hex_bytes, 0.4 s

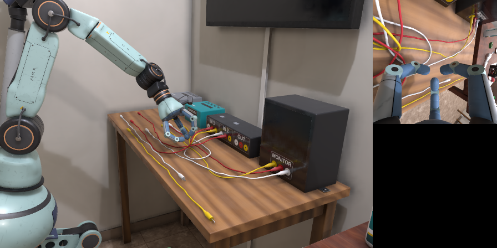R 8 365 952, 53 75 -39, -7 -42 -91, 23, tips 0 -19 133, 17 10 133, -17 9 133. Base. Camera 436, 0 31 95, 100 -1 0

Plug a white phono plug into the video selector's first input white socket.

640BFD9CC6CD5AFCB4D64800800800800800800800800800800800800
